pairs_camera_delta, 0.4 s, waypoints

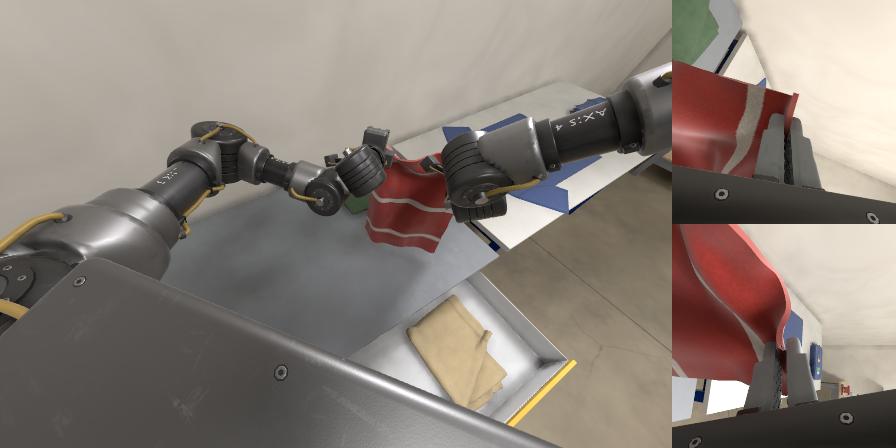R 298 -142 565, 32 -48 82, 13 -83 -54, 7. L 110 -197 604, 31 -49 81, 13 -83 -55, 3. Base. Head 20 54. Camera 1626, 0 -58 -81

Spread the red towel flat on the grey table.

R: position x=+1 y=-2 z=+2 grip=+1 | L: position x=+1 y=-2 z=+3 rotation rx=+0.1 ry=+0.0 rz=+0.0 grip=-2 | base forward=-19 left=+0 turn_left=+0.0 | head pan=-0.2 tilt=+0.0
